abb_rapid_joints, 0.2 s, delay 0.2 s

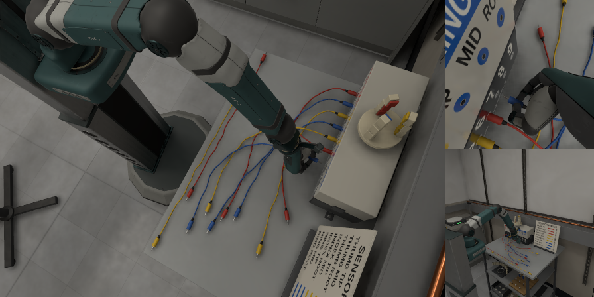R joints 3 67 83 10 115, 700 -14 38, 54 51 -67, -17 -71 -68, 2, tips 19 34 107, 18 55 110, 7 46 61. Torso joints 809. Base. Camera 642 -305 945, -22 25 -94, 94 33 -13
MoveAbsJ [3.4,67.2,83.1,10.4,115.5], vmax, fine, tool0;
g_MoveTo 1.5;
Set_thumb [18.8,33.6,107.1];
Set_index [18.5,54.5,109.5];
Set_middle [6.8,45.8,61.4];
Set_torso [809.2];
Set_base [0.0,0.0,0.0];

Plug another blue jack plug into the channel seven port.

MoveAbsJ [3.6,68.3,81.5,9.5,113.2], vmax, fine, tool0;
g_MoveTo 0.0;
Set_thumb [18.9,43.7,101.2];
Set_index [21.5,42.5,101.5];
Set_middle [6.8,44.8,62.4];
